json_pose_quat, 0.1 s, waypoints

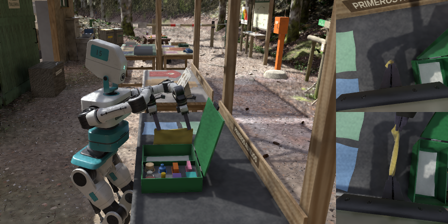R 336 117 148, 25 10 -96, 37 -93 0, 2. L 520 191 149, 25 11 -96, 38 -93 0, 2. Base. Camera 991 -1618 903, -30 89 -33, 95 32 1
{"right": {"position": [0.336, 0.117, 0.148], "rotation": [0.025, -0.974, -0.186, -0.131], "gripper": 0.002}, "left": {"position": [0.520, 0.191, 0.149], "rotation": [0.028, -0.972, -0.191, -0.135], "gripper": 0.002}, "base": [0.000, 0.000, 0.000]}

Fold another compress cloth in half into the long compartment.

{"right": {"position": [0.321, 0.067, 0.148], "rotation": [0.025, -0.974, -0.186, -0.130], "gripper": 0.001}, "left": {"position": [0.504, 0.142, 0.149], "rotation": [0.027, -0.972, -0.191, -0.136], "gripper": 0.001}}
